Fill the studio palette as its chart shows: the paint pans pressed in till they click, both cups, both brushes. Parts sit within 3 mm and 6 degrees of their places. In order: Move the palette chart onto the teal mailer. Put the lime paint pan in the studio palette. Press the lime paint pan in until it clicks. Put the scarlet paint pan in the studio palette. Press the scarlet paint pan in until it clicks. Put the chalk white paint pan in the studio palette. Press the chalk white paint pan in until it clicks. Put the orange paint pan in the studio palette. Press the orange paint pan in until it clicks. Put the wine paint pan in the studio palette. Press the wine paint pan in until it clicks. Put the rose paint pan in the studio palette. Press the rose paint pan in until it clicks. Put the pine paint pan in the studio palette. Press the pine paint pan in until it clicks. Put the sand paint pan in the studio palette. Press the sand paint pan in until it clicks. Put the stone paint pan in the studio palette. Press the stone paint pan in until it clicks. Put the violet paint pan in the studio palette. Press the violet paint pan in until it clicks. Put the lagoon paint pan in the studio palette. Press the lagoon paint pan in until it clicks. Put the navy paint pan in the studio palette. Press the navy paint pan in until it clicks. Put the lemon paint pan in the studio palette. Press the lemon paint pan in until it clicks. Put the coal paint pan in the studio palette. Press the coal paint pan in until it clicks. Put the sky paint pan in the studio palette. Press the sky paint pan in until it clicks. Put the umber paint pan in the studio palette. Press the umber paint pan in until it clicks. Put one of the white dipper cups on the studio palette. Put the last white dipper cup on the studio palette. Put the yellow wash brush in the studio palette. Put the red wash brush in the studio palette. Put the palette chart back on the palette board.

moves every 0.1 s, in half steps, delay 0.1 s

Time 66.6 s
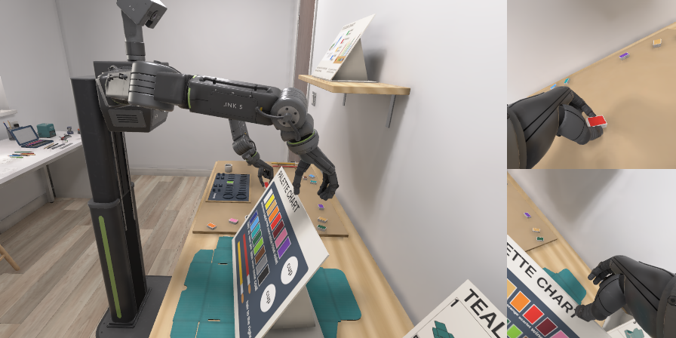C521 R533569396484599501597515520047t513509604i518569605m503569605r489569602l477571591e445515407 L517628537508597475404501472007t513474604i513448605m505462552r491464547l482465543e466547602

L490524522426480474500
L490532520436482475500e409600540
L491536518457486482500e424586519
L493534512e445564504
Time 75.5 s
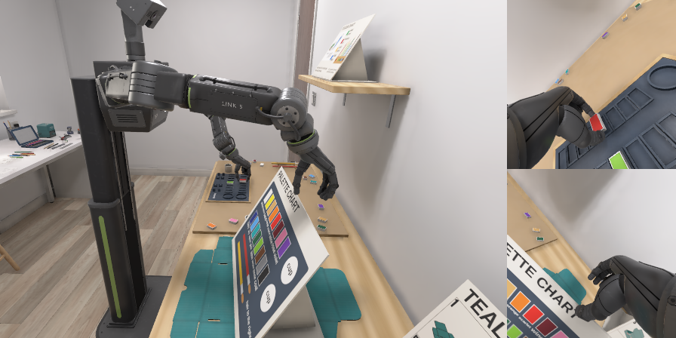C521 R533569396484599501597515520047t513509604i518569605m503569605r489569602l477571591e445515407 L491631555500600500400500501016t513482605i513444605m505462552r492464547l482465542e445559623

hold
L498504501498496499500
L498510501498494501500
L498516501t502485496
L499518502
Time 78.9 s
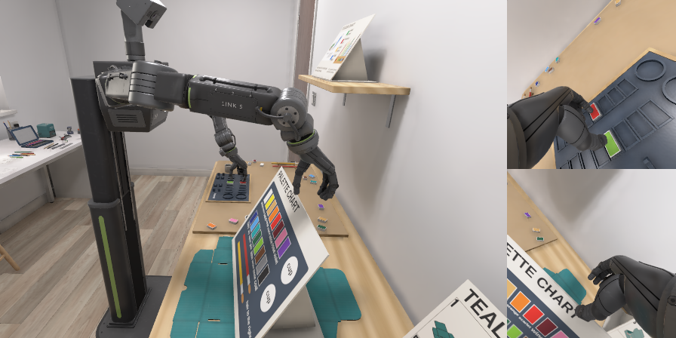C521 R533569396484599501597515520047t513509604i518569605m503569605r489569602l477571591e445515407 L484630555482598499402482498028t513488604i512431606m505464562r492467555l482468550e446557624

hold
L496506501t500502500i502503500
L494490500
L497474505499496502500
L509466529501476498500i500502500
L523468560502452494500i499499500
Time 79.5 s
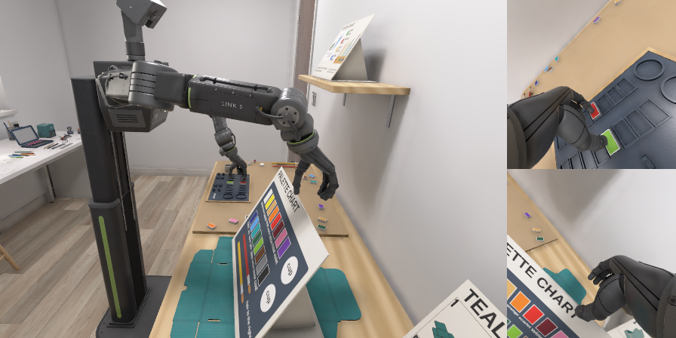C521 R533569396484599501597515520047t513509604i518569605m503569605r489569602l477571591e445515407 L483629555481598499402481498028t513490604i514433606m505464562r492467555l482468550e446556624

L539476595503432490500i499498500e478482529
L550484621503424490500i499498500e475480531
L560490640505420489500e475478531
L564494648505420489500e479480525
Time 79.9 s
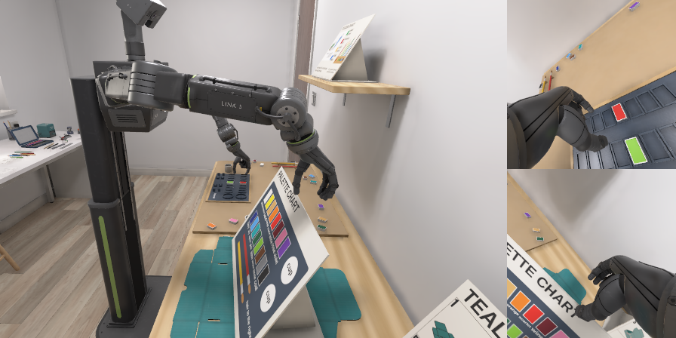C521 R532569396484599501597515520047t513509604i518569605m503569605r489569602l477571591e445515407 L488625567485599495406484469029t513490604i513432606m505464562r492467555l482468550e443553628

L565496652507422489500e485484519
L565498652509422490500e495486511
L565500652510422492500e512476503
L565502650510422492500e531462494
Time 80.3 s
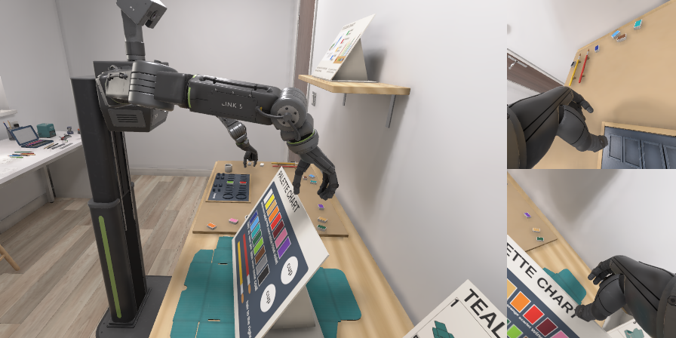C521 R533569396484599501597515520047t513509604i518569605m503569605r489569602l477571591e445515407 L499624590493599493427490432029t513490604i513432606m505464562r492467555l482468550e440550632

L563504643510422492500e546460481
L557504633512426495500e555462471
L550506613512436495500e555470465
L540508591509450496500e551478464
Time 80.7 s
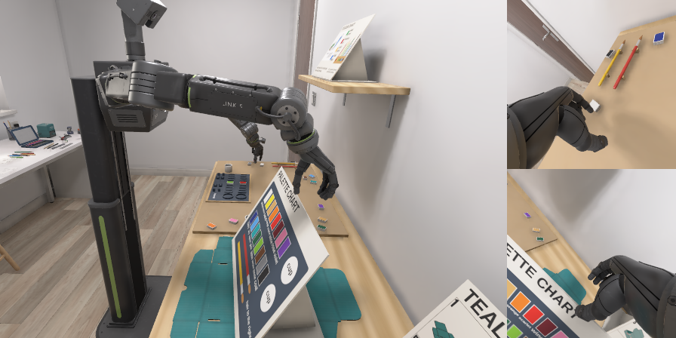C521 R533569396484599501597515520047t513509604i518569605m503569605r489569602l477571591e445515407 L509625612498600496461495408029t513490604i513432606m505464562r492467555l482468550e445545630

L526506559507468498500e537486471
hold
hold
L501498504
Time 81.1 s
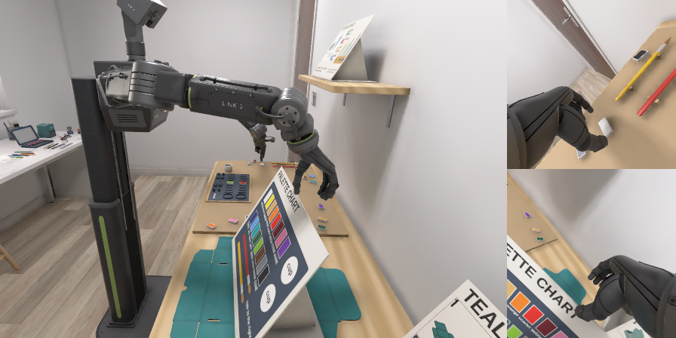C521 R533569396484599501597515520047t513509604i518569605m503569605r489569602l477571591e445515407 L515627624500600499482499402029t513490604i513432606m505464562r492467555l482468550e451542626

hold
hold
L496528501500502500500t500497500i500502500
L494552500t500495500i500505500
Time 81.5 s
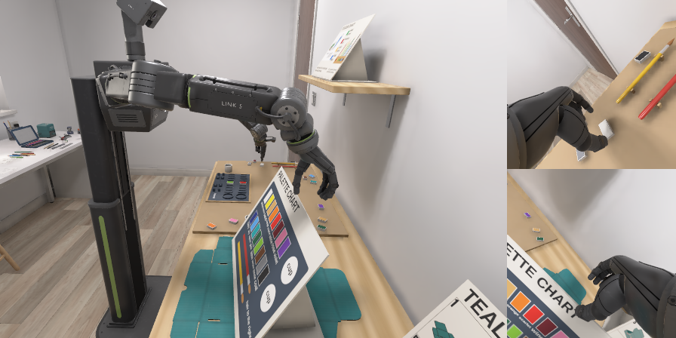C521 R533569396484599501597515520047t513509604i518569605m503569605r489569602l477571591e445515407 L515626624500600500483500401029t513490604i513432606m505464562r492467555l482468550e451542626

L492558500500504500500t500495500
L494546498t500495500i500505500
Lt500496500i500507500
Lt500496500
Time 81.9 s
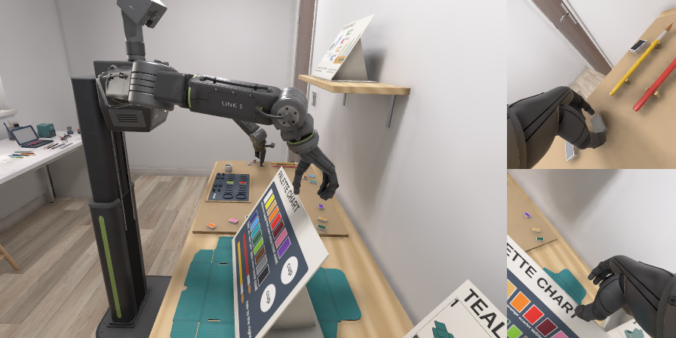C521 R533569396484599501597515520047t513509604i518569605m503569605r489569602l477571591e445515407 L515635624500600500482500402021t513484604i513437606m505464562r492467555l482468550e452546623

L498502501t500496500i500507500
Lt500496500i500507500
Lt500498500i500505499
Lt500493498i501510497m500500498r500500499l500499499
L498498499t501487497i502514496m500500497r500500497l500500498
L498488499t501485497i502513496l501500498
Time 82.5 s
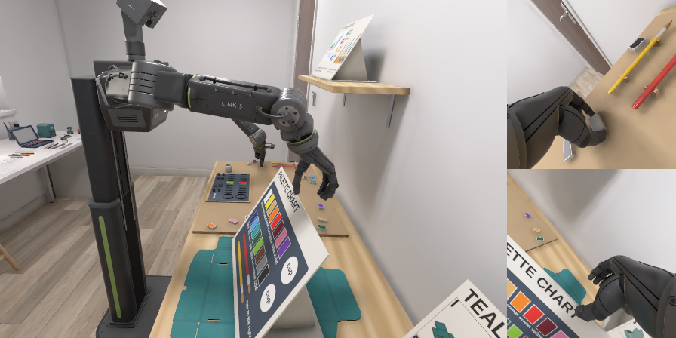C521 R533569396484599501597515520047t513509604i518569605m503569605r489569602l477571591e445515407 L515636624500600500481500402016t513482605i513444606m505464562r492467555l482467550e452547623

L497476497501504498500t501484497i502514496m500500497l501500498
L488464482501526498500m500500497r500500498l501500498
L475458462500552500500r500500498l500500498e473464540
L460462440500574500500t501485497m500500497r500500498l500500498e465460546
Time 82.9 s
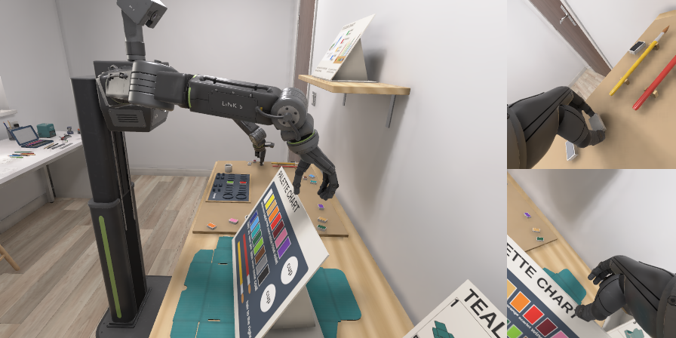C521 R533569396484599501597515520047t513509604i518569605m503569605r489569602l477571591e445515407 L514633623501600500478500402015t513481605i513444606m506463558r492467552l483467547e451545625

L451470421500584500500
L444482406500588500500m500500497r500500498l500500498
L440488399500590500500
L439494397499592502500
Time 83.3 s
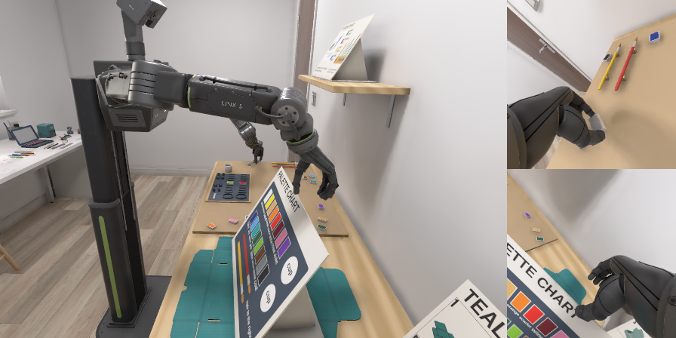C521 R532569396484599501597515520047t513509604i518569605m503569605r489569602l477571591e445515407 L508628613501600501441501420015t513481605i513444606m506463555r492467550l483467545e445540632

L439496395498592501500t501485496m500499499r499499499l500499499e476492519
L439502397498592501500e482494514
L440504399498590499500e490496508
L444510408498582499500
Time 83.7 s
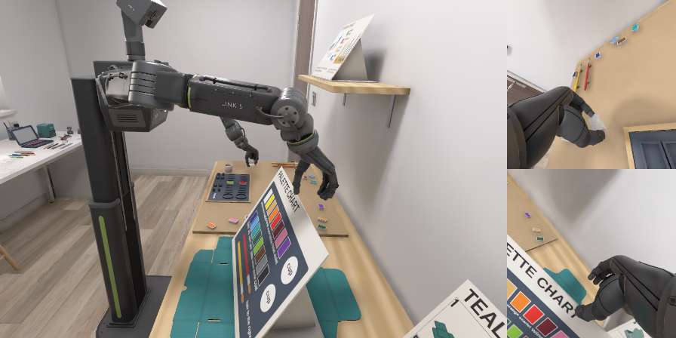C521 R533569396484599501597515520047t513509604i518569605m503569605r489569602l477571591e445515407 L499627597500600501410501457015t513481605i512444606m506463553r492466548l482467543e441538635

L451516421498572499500r500499499l500499500
L466520448498550501500
L481518472
L490512489
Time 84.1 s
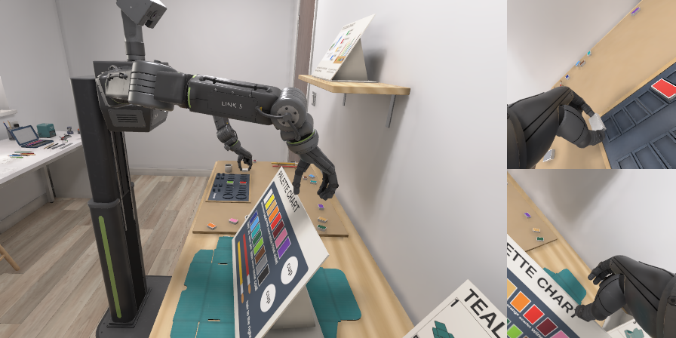C521 R532569396484599501597515520047t513509604i518569605m503569605r489569602l477571591e445515407 L492629584501600500400501496015t513481605i512444606m506463553r492465548l482466543e440539636

hold
L498502499500502500500
hold
hold
hold
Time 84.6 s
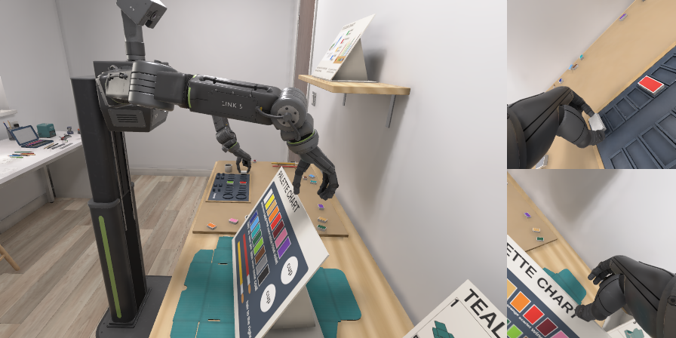C521 R533569396484599501597515520047t513509604i518569605m503569605r489569602l477571591e445515407 L491631582500600500400500502015t513481605i512444606m506463553r492465547l482465543e440539636

hold
L498504501
L496510501
L496516501
L496520501
L500514500
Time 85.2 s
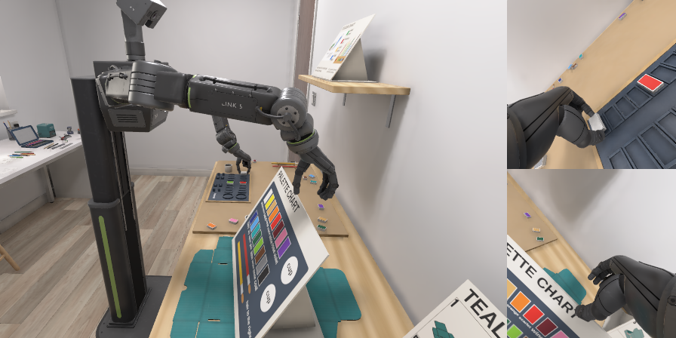C521 R533569396484599501597515520047t513509604i518569605m503569605r489569602l477571591e445515407 L491632582500600500400500502015t513481605i512444606m506463553r492465547l482465543e440540635

L504508501
L504502501
hold
hold
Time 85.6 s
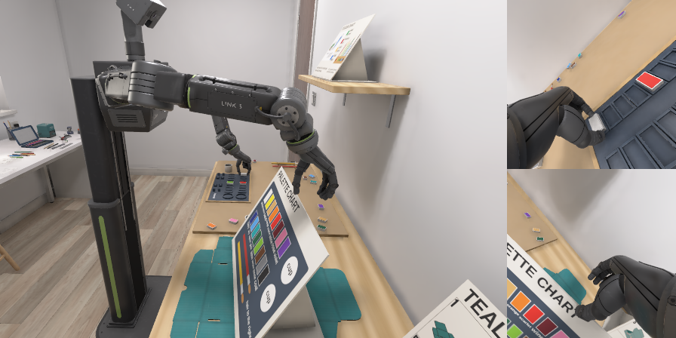C521 R532569396484599501597515520047t513509604i518569605m503569605r489569602l477571591e445515407 L491634582500600500400500502015t513482605i512445605m506463553r492465547l482465543e441541635

hold
L498502501t500492499i501506499
L496500501t500499500i500499500
Lt500501500
Lt500501500i500498500
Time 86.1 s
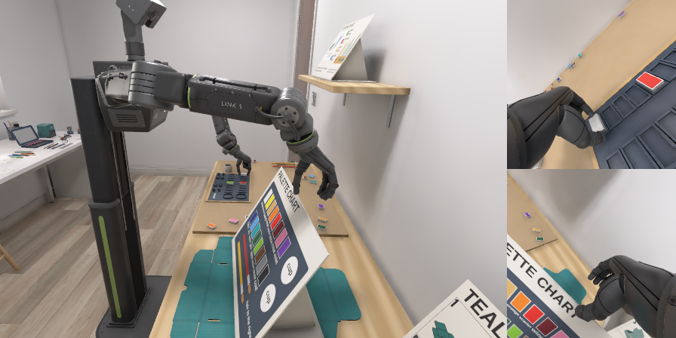C521 R532569396484599501597515520047t513509604i518569605m503569605r489569602l477571591e445515407 L491634582500600500400500502017t513483605i512444606m506463553r492465547l482465543e441541634

Lt500502500i500498500
Lt500502500i500497500
Lt500508500i500489500m500501503r500501503l500500501
L498498501499500502500t500505500i500491500m500500505l501502503
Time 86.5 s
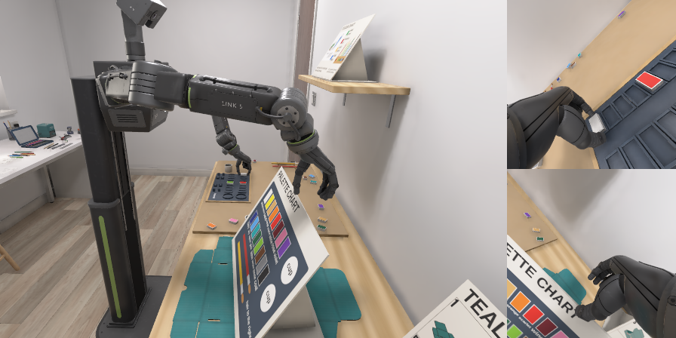C521 R533569396484599501597515520047t513509604i518569605m503569605r489569602l477571591e445515407 L491634582500600500400500502020t512485605i512442606m506463553r492465547l482465543e441541635

L499484502498500508500t500502500i500494500m500500505l500501504
L496472501500500515500t500498500i500499500m500500505r500500505
L473468501501500527500m500500504r500500504l500500502
L448476501501500535500m500500503
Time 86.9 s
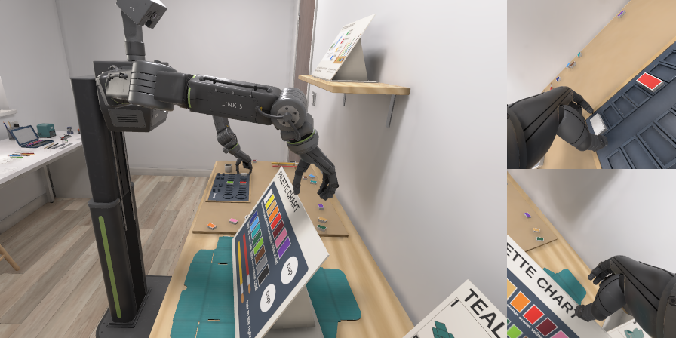C521 R533569396484599501597515520047t513509604i518569605m503569605r489569602l477571591e445515407 L491632582497600500400497502028t512489605i512433606m506463559r492466551l482467547e441540635

L448502501500500531500r500500502l500500501
L465526501l500500501
L483532502l500500501
L489526503m500500501
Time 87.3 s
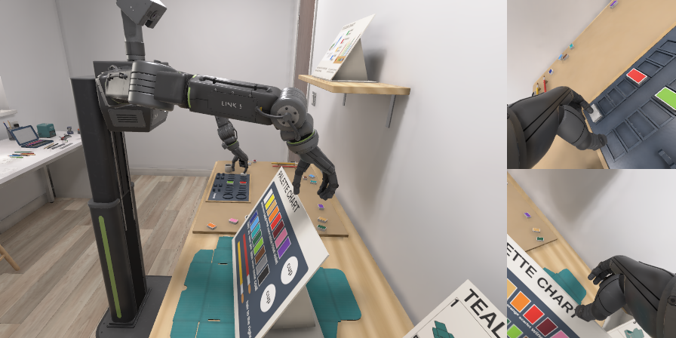C521 R532569396484599501597515520047t513509604i518569605m503569605r489569602l477571591e445515407 L484630582482598500402482502027t513488605i512432605m506463562r492466555l482467548e441536636

L491516504l501500501
L491508504i502502501
L493506504
L493506504i502503501
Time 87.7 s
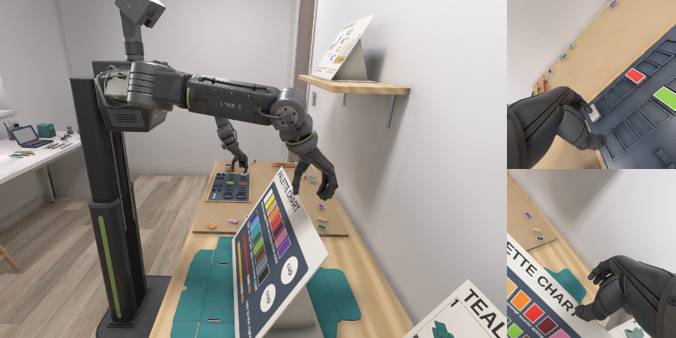C521 R532569396484599501597515520047t513509604i518569605m503569605r489569602l477571591e446515407 L484630582483599500402483501028t513488605i511432605m506463563r492466555l482467549e441537636

hold
Li502504500
hold
Li502505500
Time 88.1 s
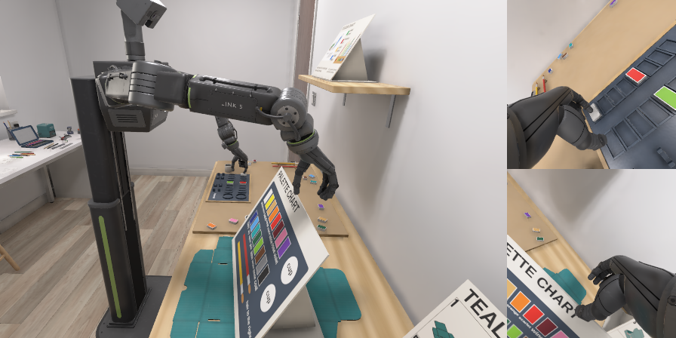C521 R532569396484599501597515520047t513509604i518569605m503569605r489569602l477571591e445515407 L484630582482598500402482501028t513488605i512431605m506463563r492466555l482467550e440536636

L494504500t500502500i502504500
L494490500
L492474492499502502500
L489466449501514498500i500501500
L482466396500524494500i499498500
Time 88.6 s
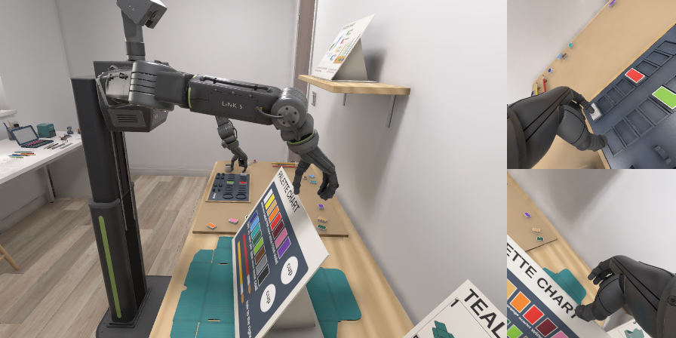C521 R533569396484599501597515520047t513509604i518569605m503569605r489569602l477571591e445515407 L483628582481598500402481502028t512489605i514435605m506463563r492466555l482467550e440536636

L475476353500532492500i498497500
L473484329498532491500e589536416
L472490320498530491500e594544397
L470492318496528491500e592546380
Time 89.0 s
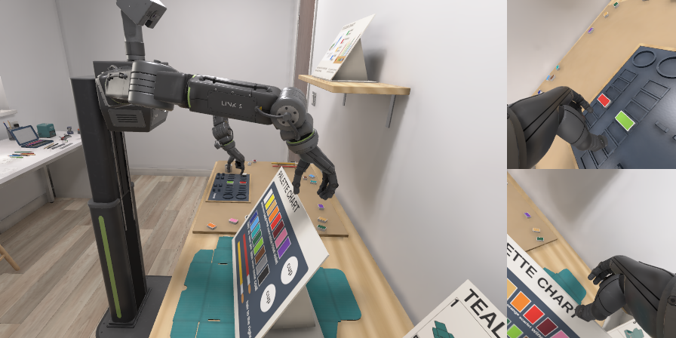C521 R532569396484599501597515520047t513509604i518569605m503569605r489569602l477571591e445515407 L480625560485599503403485517029t512490605i512432605m506463563r492466555l482467550e448539629

L468494318496526491500e585548368
L468496318496526491500e575546359
L468498318496526493500e563544351
L470498318496526493500e548542345
